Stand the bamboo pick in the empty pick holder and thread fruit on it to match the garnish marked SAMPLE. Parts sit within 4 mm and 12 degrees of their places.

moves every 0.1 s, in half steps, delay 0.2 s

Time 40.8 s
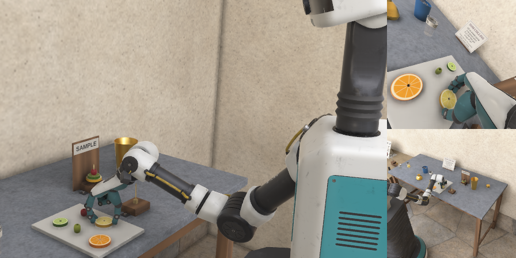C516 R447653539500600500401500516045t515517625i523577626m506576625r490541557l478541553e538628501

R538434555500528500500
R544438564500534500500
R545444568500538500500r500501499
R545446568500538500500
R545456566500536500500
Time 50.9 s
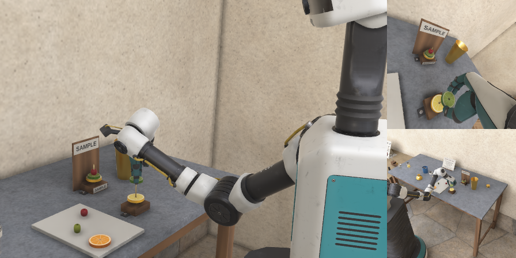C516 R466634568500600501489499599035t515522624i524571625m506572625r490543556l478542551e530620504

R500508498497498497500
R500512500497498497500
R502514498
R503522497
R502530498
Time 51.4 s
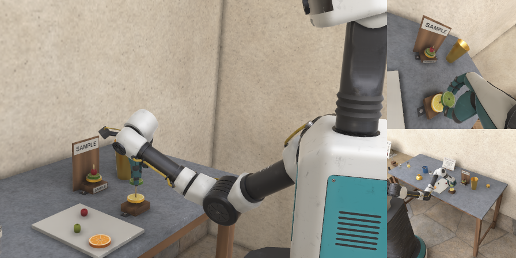C516 R465636569502600499488501599035t515522624i524571625m506572625r490543556l478542551e530620504

R502538498t502511498m500495498
R502540498
R501532496
R501520496
hold
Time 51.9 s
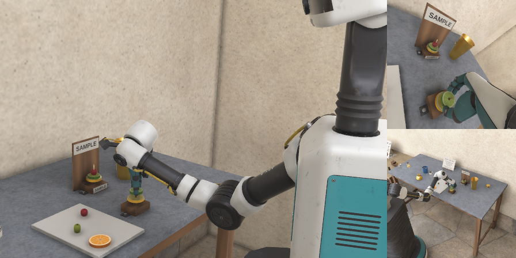C516 R466646568503600499488502599035t516522624i524571625m506572625r490543556l478542551e532623503

hold
hold
R502498500t500506499i500497499m500498499
Rt500499500i500499500m500499500
Rt500498500i500502500m500502500
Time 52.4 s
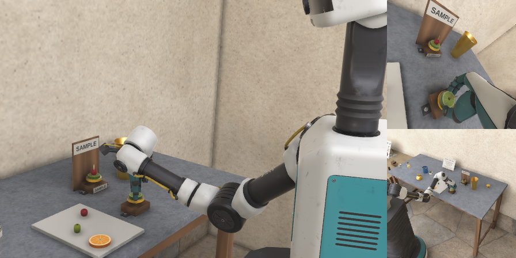C516 R466647568502600499488501599035t516522624i524571625m506572625r490543556l478542551e532623502

Rt500496500i500505500m500504500
Rt500492500i500510500m500509500r500499502l500499501
Rm500509500r501497503l501498505
Ri500505500m500505500r500499505l500499503
Rt500499500i500501500r500499503l501498506
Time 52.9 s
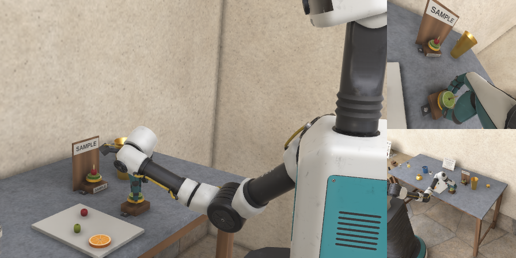C516 R466647569502600499488501599052t516514624i524580625m506580625r490542557l478541552e532623502

Rr500501505
Rr500499505
R502488498m500500501r500499505l500500502
R502476498r500500502
R499456496t499505500i500495500m500490500r500500501
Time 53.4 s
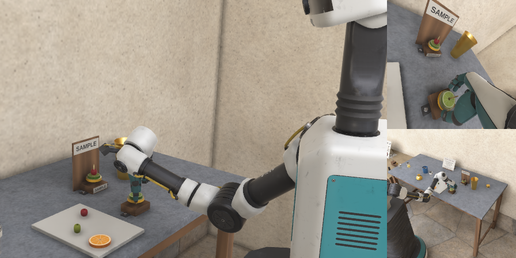C516 R466647568502600499488502599054t516512624i524581625m506582625r490540565l479539559e532623502

R499436494m500495500
R487438488t500505500i500495500m500495500
R469458480t500504500i500495500m500497500
R448488466500500502500t500504500i500495500
R429508456t500504500
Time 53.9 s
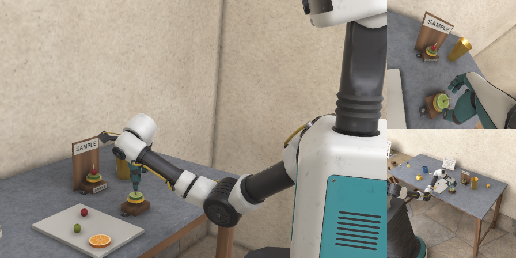C516 R463636567502600499488501599042t515518624i524575625m506574625r490540566l478539559e527619502

R417520448m500498500l501500500
R414522445502500502500m500499500
R417524446t500503500i499498500m500498500
R422526449503500503500t500501500i499500500m500501500
R436524459t500499500m500501500
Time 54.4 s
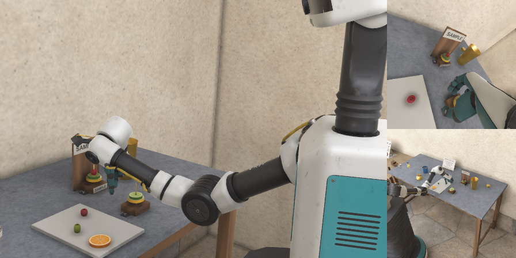C516 R443641555501600500488501599034t515522624i524571625m506571625r490540566l479539559e512613490

R459522472t500499500i500501500
R481516486
hold
hold
hold
